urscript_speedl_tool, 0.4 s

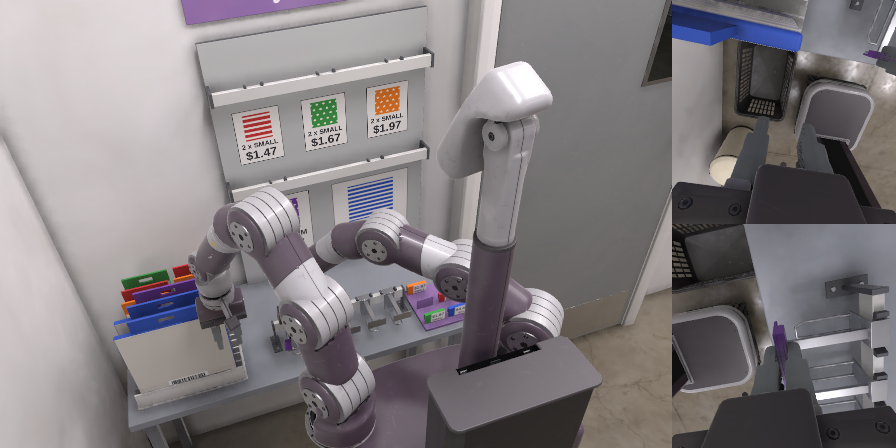R -164 1069 926, -11 99 -1, -30 -3 95, 9. L -288 919 802, 0 100 0, 95 0 30, 30. Base. Camera 1184, -4 61 79, 100 6 0

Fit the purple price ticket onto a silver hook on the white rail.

speedl(in_tool([0.002, 0.000, 0.006, -0.01, -0.20, -0.01]), a=5) # right
rq_move(236) # right
speedl(in_tool([0.000, 0.000, 0.000, 0.00, 0.00, 0.00]), a=5) # left
rq_move(173) # left
set_base([0.000, 0.000, 0.000])
